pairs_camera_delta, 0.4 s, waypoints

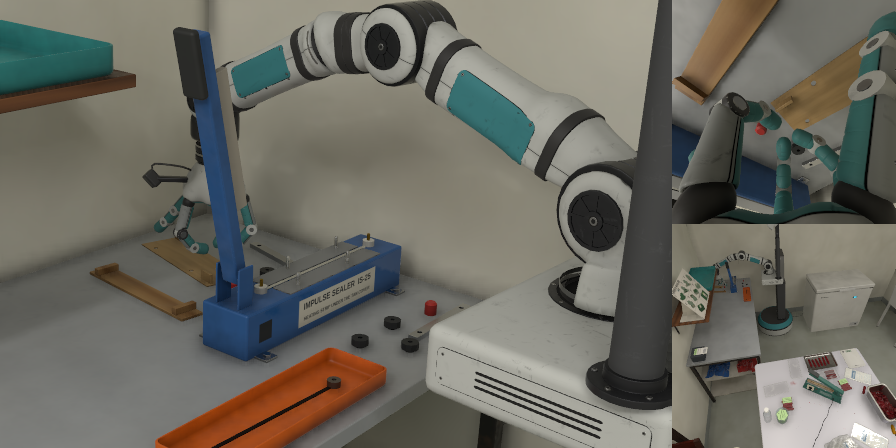R -195 43 1789, -4 94 33, 80 -17 58, 20, tips 0 -18 133, 112 -36 130, 11 14 133, -11 14 133, -110 -36 132. Base. Camera 1498, 5 -94 -33

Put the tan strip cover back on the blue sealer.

position x=-14 y=+7 z=+5 rotation rx=+0.1 ry=-0.1 rz=+0.1 grip=+1 thumb thumb_x=+0 thumb_y=+0 thumb_z=+0 index index_x=+1 index_y=-1 index_z=-2 middle middle_x=+0 middle_y=+1 middle_z=+0 ring ring_x=+0 ring_y=+0 ring_z=+0 little little_x=-2 little_y=-1 little_z=-2 | base forward=+0 left=+0 turn_left=+0.0
